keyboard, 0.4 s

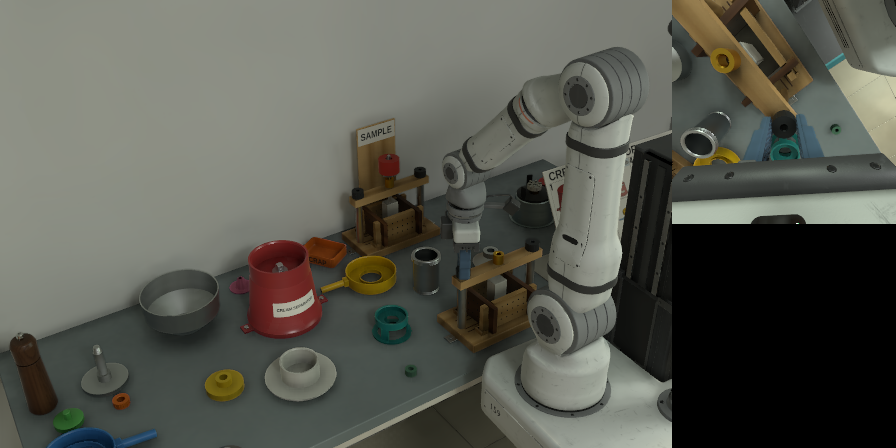R 199 897 1287, 0 100 0, -6 0 -100, 27. Base. Camera 1065, -3 52 85, 100 6 0

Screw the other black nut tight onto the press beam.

> e36 z10
